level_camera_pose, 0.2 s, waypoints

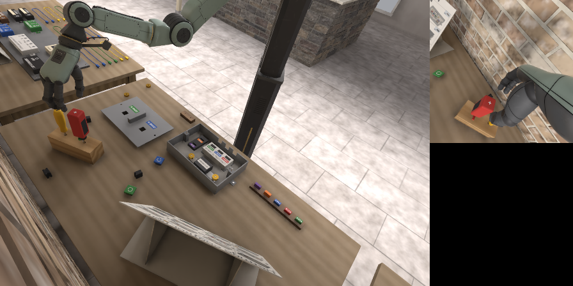R -389 558 670, -4 100 1, -33 0 -94, 63, tips 20 15 149, 31 97 150, 8 98 150, -13 49 79. Base. Camera 835, 12 71 70, 99 -17 0
R403640417496600501467500406063t500500500i500500500m500500500r500500500 B500500500

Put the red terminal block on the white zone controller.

R403640418496600501467500406065t500496501i499505502m500493499r500500499
